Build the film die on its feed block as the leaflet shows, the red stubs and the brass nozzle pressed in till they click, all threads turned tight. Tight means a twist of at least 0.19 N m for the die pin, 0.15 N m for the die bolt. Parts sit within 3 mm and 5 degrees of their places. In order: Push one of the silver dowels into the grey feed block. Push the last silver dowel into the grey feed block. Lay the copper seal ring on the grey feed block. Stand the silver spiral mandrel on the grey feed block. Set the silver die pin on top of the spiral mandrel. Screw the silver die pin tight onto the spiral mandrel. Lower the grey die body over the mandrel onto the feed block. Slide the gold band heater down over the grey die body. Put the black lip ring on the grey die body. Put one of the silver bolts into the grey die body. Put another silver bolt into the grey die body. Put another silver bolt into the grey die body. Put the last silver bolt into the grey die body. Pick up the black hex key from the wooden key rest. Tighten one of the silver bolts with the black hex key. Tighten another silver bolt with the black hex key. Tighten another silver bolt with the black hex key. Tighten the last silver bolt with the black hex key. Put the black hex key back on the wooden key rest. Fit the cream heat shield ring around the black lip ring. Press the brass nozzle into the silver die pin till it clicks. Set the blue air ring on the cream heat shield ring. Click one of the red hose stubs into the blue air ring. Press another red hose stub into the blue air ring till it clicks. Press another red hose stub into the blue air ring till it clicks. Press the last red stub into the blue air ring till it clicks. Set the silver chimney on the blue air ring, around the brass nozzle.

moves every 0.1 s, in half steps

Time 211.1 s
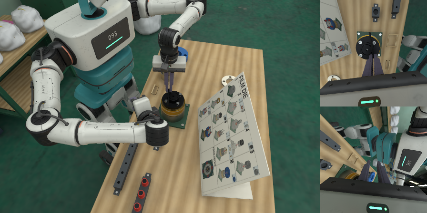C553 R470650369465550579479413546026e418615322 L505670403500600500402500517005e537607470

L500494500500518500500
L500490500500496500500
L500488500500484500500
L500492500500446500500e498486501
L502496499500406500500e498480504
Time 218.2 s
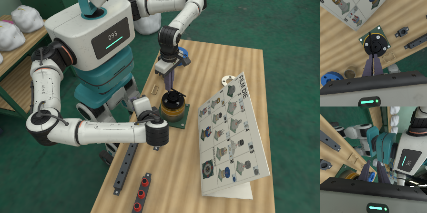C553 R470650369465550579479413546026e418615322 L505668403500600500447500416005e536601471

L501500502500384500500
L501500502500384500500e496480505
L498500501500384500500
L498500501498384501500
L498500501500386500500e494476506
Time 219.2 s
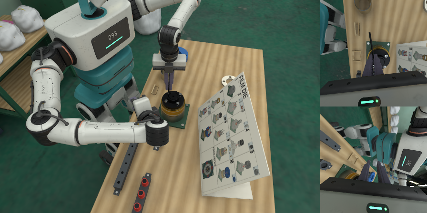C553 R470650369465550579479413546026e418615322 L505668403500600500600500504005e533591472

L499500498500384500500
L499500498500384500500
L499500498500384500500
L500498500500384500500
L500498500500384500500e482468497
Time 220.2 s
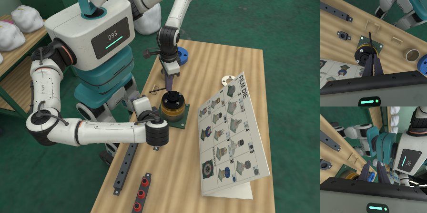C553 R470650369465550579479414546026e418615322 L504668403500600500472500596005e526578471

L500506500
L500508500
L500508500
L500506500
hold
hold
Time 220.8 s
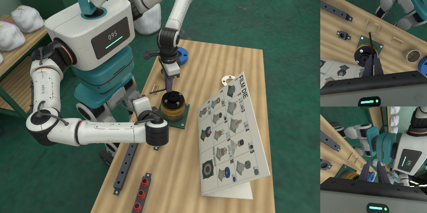C553 R469650369465550579479414546026e418615322 L504670403500600500471500596005e526579471

L500502500500546500505
L500502500500592500500
L500502500500610500500
L500502500500610500500e514524503
L500502500500610500500
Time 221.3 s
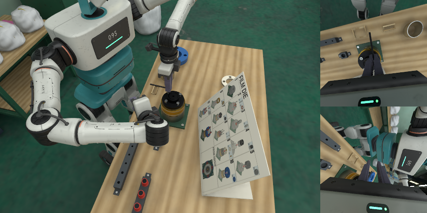C553 R470650369465550579479414546026e418615322 L504670403501600500543500590005e530584471

L500502500500610500500
L500502500499610503500
L500502500499610503500
L500502500500610500500e510520501
L499502498500610500500
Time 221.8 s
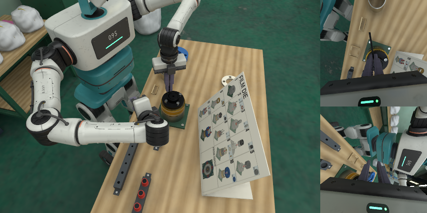C553 R470650369465550579479414546026e418615322 L505670403500600500600500510006e533591472

L499502498500610500500
L499502498499610503500
L499502498499610503500e507518503
L499502498501610502500
L499502498500608500500
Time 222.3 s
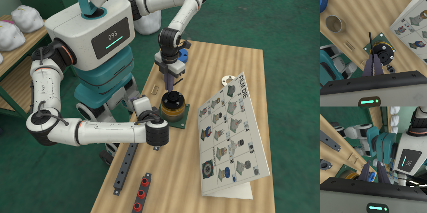C553 R470650369465550579479414546026e418615322 L505670403500600500560500420006e535596472

L499502498500608500500
L499502498499610503500
L497502499501610502500e504516500
L497502499500610500500
L497502499500606500500
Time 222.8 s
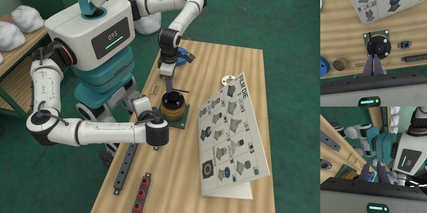C553 R470650369465550579479413546026e418615322 L505670403501600500462500407006e536601471

L497502499501586502500
L498502501501566502500
L498502501501560502500
L497502499503560501500e500502496
L497502499502558499505
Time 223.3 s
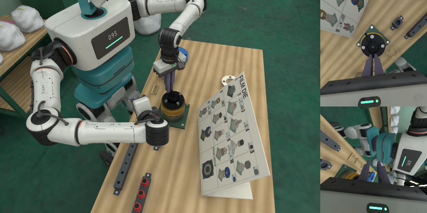C553 R470650369465550579479414546026e418615322 L505670403500600500414500449007e537603471

L497502499502554499500
L499502498500536500505
L498502497500516500500
L496502498500506500505
hold
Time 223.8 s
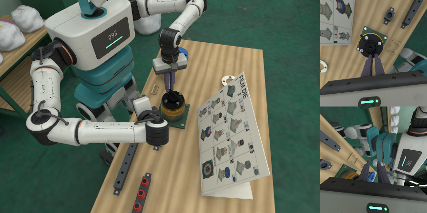C553 R470650369465550579479414546026e418615322 L505670403500600500404500472009e537604471

hold
hold
L498502497500472500490
L498502497500444500500
L498498497500454500500
L500494496500474500500
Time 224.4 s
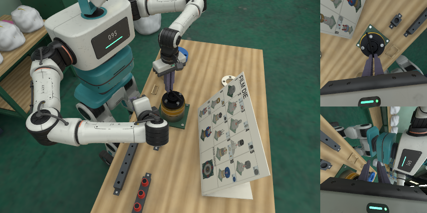C553 R469650369465550579479414546026e418615322 L505670403500600500414500450007e537604471

L501490497500484500500
L501488497499484498500
L501490497499482498500
L500496500500482500500
L500500500500484500500
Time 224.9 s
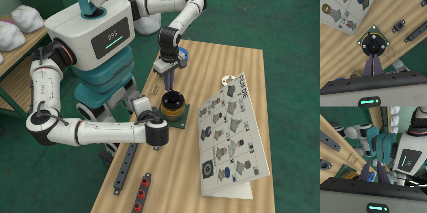C553 R470650369465550579479414546026e418615322 L505668403500600500424500435005e536602471

L500500500500484500500
L500500500500490500500
hold
hold
L498480501e497482502
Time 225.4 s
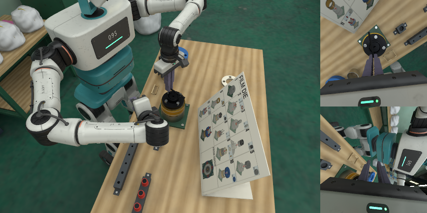C553 R470650369465550579479413546026e418615322 L505668403500600500429500429005e536602471

L500460500
L507454491500496500500
L511460479500490500500
L524472458500478500500
L531486439500468500500
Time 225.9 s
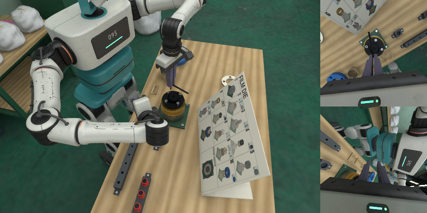C553 R470650369465550579479414546026e418615322 L507659400500600500433500425005e534597468

L535502437499466498500
L529514448499472498500
L518532468499484498500
L507544489499488498500
L503532498499456498500
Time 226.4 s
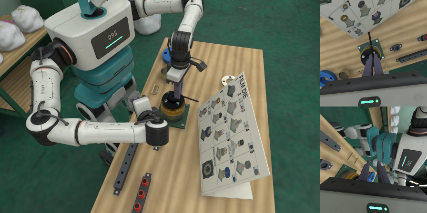C553 R470650369465550579479414546026e418615322 L514664387500600501454501411005e531600459

L500510500500420500500
L500500500500404500500e495482503
L499500498500400500500
L500498500500398500500
L498498501500398500500
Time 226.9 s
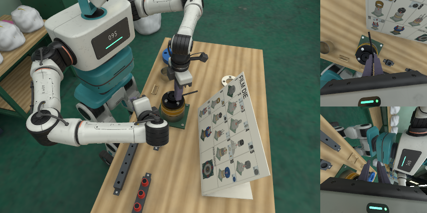C553 R470650369465550579479413546026e418615322 L514665387500600501538501407005e530597460

L500500500499398498500
L500500500499400498500
L500500500500400500500
L500500500500398500500e494480501
L500500500500398500500
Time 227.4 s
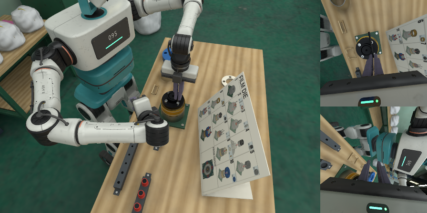C553 R470650369465550579479413546026e418615322 L514665387500600500597500477005e529593460

L498500501500400500500
L500500500500400500500
L500500500500398500500e489478502
L500500500500398500500
L500498500500398500500
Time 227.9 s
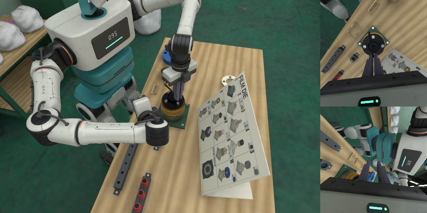C553 R470650369465550579479413546026e418615322 L514665387500600500581500559005e527588460

L500498500500398500500
L500500500500400500500
L500500500500400500500
L500500500500400500500
L500500500502408499500e481474495
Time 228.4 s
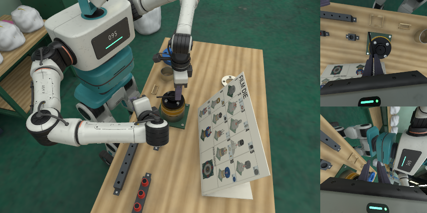C553 R470650369465550579479413546026e418615322 L514665387500600499490501600005e524582460

L500500500500420500500
L500498500500444500500
L500500500500468500500
L500500500500486500500
L500500500
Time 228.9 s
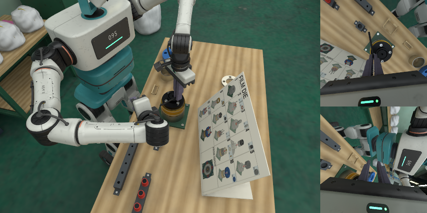C553 R470650369465550579479413546026e418615322 L514665387500600500447500585005e521579459

hold
hold
hold
L503506501
L507512500
L504514500
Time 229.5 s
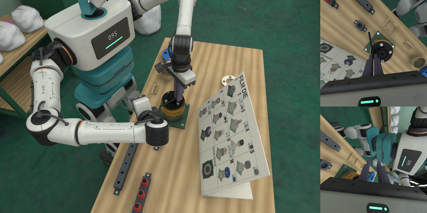C553 R470650369465550579479414546026e418615322 L514667387500600500447500585005e522579459

L502510499
L500506500
L501504502
L499504503
L497504502
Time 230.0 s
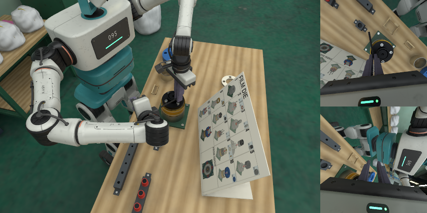C553 R470650369465550579479414546026e418615322 L514667387500600499447501585005e522580459

L496504500
L496504498503500501500
L501502497
L503500498
L504500500
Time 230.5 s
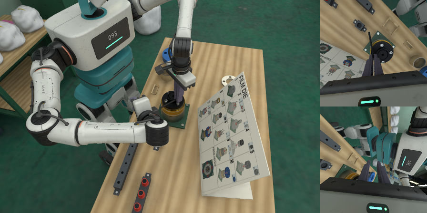C553 R469650369465550579479413546026e418615322 L514668387500600501447499585005e521580458

L504500502
L503504501
L500508500
hold
hold
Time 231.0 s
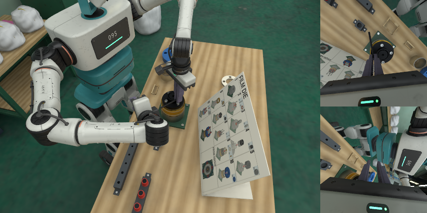C553 R469650369465550579479414546026e418615322 L514669387500600500447500585005e522581458

L500502500500546500500
L500502500500592500500
L500502500500608500500
L500502500498608501500
L500502500498610501500
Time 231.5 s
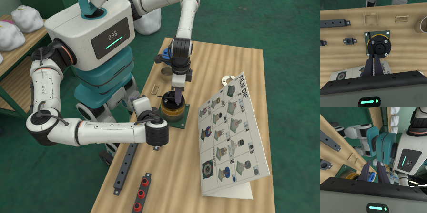C553 R470650369465550579479414546026e418615322 L514669387500600500529500596005e525586459

L499502498500610500500e511518503
L499502498500610500500
L499502498500610500500
L499502498501608502500
L499502498501608502500
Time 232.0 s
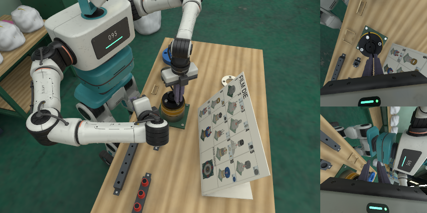C553 R470650369465550579479414546026e418615322 L514669386501600501597499525005e528591459

L499502498499610503500
L499502498498610501500e509514507
L499502498498610501500
L499502498500610500500
L497502499501608502500
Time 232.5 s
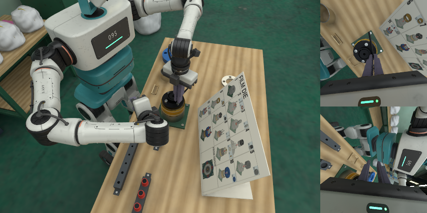C553 R470650369465550579479414546026e418615322 L514669386500600500571500430005e530596460

L497502499501608502500
L497502499500610500500
L497502499500610500500
L498502501501610502500e503510501
L498502501501610502500
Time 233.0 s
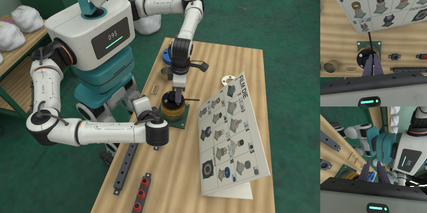C553 R470650369465550579479413546026e418615322 L514669386500600500477500403005e531600460

L498502501500610500500
L498502501500610500500
L498502501501608502500
L500502500501608502500
L500502500500610500500e501506497
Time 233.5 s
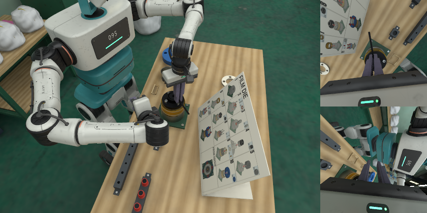C553 R470650369465550579479414546026e418615322 L514669387499600500405499469005e532604459

L500500500500602500500
L500498500500560500500
L500494500500516500500
L498488501499494498500
L498486501499482498500
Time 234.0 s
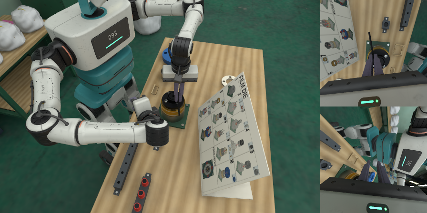C553 R470650369465550579479413546026e418615322 L514668387500600500400500503005e532604459

L500492500500446500500
L502498499500408500500
L500500500500388500500
L498500501500384500500e497484502
L499500498500384500500
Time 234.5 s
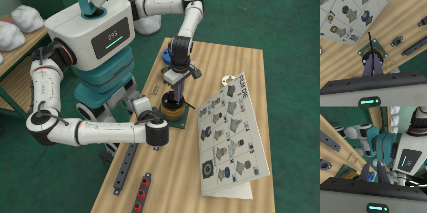C553 R470650369465550579479413546026e418615322 L514667387500600500437500422005e532601460

L499500498498384501500
L502500499498384501500
L500500500500384500500
L499500498500384500500e493478500
L499500498500384500500
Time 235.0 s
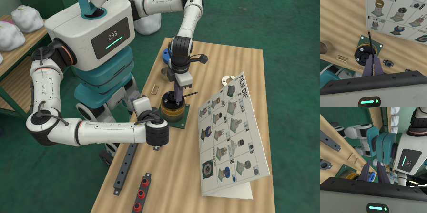C553 R470650369465550579479413546026e418615322 L514667386500600500540500408005e530597460

L500500500500386500500
L503500501500386500500
L500500500500384500500
L500500500500384500500
L500498500500384500500e491476501
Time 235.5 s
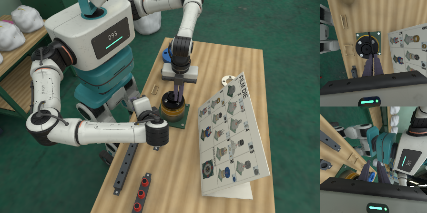C553 R470650369465550579479413546026e418615322 L514667386500600500600500492005e529593460

L502500499499384498500
L502498499499384498500
L501500502500384500500
L499500503500384500500
L498500501500384500500e485472498
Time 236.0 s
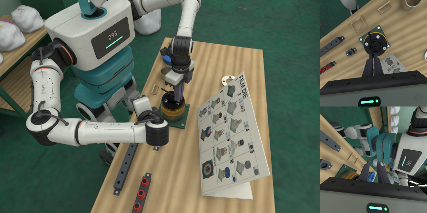C553 R470650369465550579479413546026e418615322 L514667386500600500562500578005e526587460

L500498500500384500500
L500498500500384500500
L500500500500384500500
L500500500500392500500
L500502500500434500500
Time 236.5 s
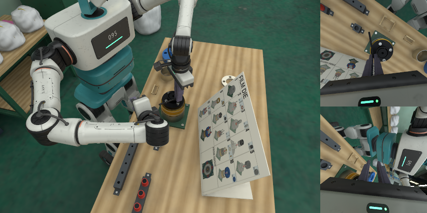C553 R470650369465550579479413546026e418615322 L514667386500600500456500590005e522580459

L500504500500476500500
L500506500
L501506502
L501508502
L500510500
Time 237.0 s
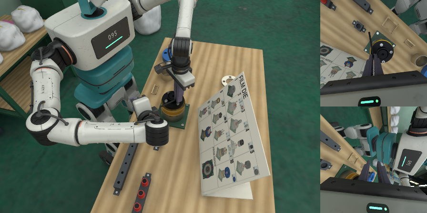C553 R469650369465550579479414546026e418615322 L514669387500600500452500588005e522580458

hold
hold
L500502500500550500500
L500502500500598500500
L502502499501616502500e515524502
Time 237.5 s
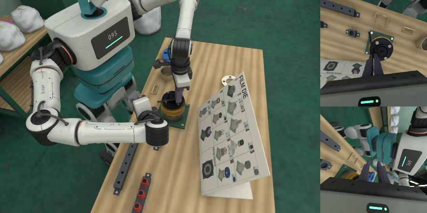C553 R470650369465550579479414546026e418615322 L514669387501600500496500600005e524583459

L501502497501618502500
L499502498500618500500
L499502498498618501500
L499502498498618501500
L499502498498618501500
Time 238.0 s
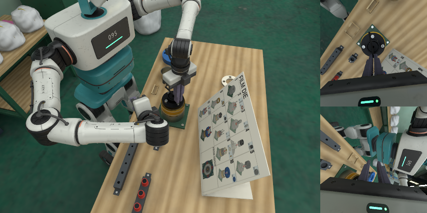C553 R470650369465550579479414546026e418615322 L514669387501600500587499549005e527589459

L499502498498618501500e509520499
L499502498501618502500
L499502498501618502500
L499502498499618503500
L499502498498618501500
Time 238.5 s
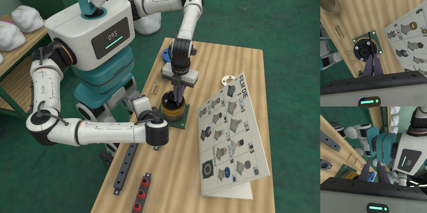C553 R470650369465550579479414546026e418615322 L514669386500600500583500444005e530595460

L497502499500618500500e505514501
L497502499500618500500
L497502499501618502500
L497502499501618502500
L497502499500618500500
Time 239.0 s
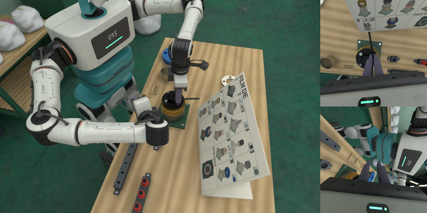C553 R470650369465550579479414546026e418615322 L514669386500600500487500401005e531600459

L498502501500618500500
L498502501501618502500e503510501
L498502501501618502500
L498502501500618500500
L498502501500618500500
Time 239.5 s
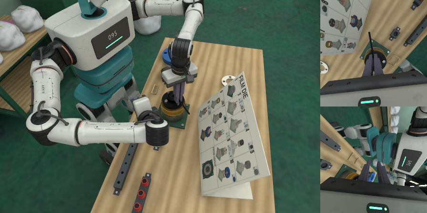C553 R470650369465550579479414546026e418615322 L514669387500600500410500457005e532603460

L500502500500608500500
L500498500501564502500
L500494500500518500500
L500490500500496500500
L500486500500482500500
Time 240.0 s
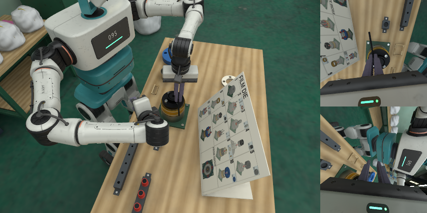C553 R470650369465550579479413546026e418615322 L514668387500600500400500502005e532604459

L500492500500444500500
L497498499500406500500e496482500
L497500499500390500500
L500498500500386500500
L500500500500384500500
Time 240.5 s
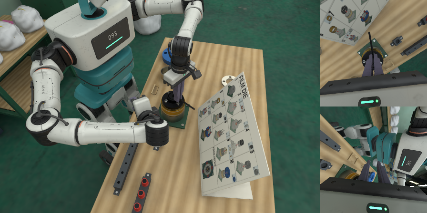C553 R470650369465550579479413546026e418615322 L514667387500600500428500430005e531601459

L502500499500384500500
L500500500500384500500
L500500500500384500500e497484502
L499500498500384500500
L499500498500384500500
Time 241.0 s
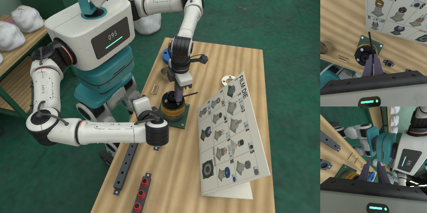C553 R470650369465550579479414546026e418615322 L514667386500600500539501408005e530597459

L500500500498384501500e495480503
L502500499499384498500
L502498499500384500500
L500500500500384500500
L501500502500384500500
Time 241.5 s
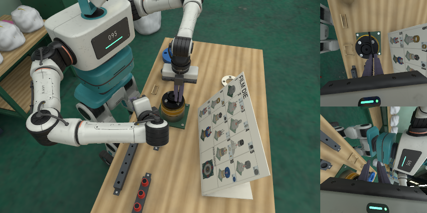C553 R470650369465550579479413546026e418615322 L514667386500600500598500481005e529593460

L500500500500384500500e488474500
L500500500500384500500
L500500500500384500500
L501500502500386500500
L501498502500386500500
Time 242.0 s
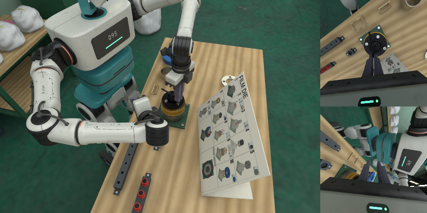C553 R470650369465550579479413546026e418615322 L514667386500600500554500584005e526586460

L498500501500384500500
L500500500502384499500e480470493
L500500500502384499500
L500498500500392500500
L501502502500432500500
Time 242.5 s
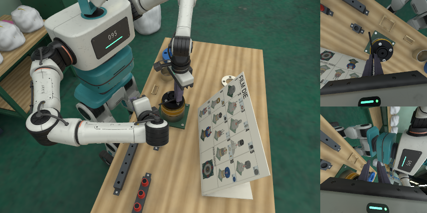C553 R469650369465550579479413546026e418615322 L514667386500600500456500590005e521579458

L501504502500476500500
L500506500
L500506500
L500508500
L500510500
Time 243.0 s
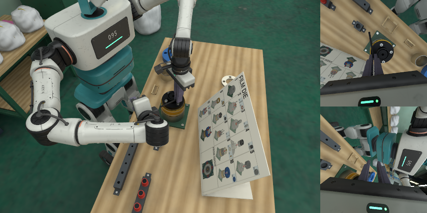C553 R470650369465550579479413546026e418615322 L514669387500600500452500588005e521580458

hold
hold
L500502500500548500500
L500502500500598500500
L500502500500616500500
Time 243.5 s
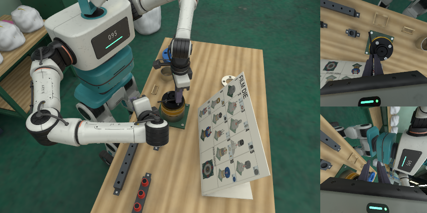C553 R470650369465550579479414546026e418615322 L514669387501600500485500599005e523582458

L500502500501618502500
L500502500501620502500
L499502498498618501500e514522503
L499502498498618501500
L499502498500620500500
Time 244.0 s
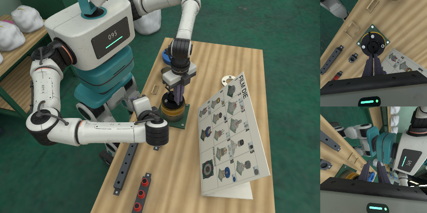C553 R470650369465550579479414546026e418615322 L514669387501600500587499549005e527589459

L499502498501618502500
L499502498501618502500
L499502498499618503500
L499502498498618501500e507514503
L497502499498618501500
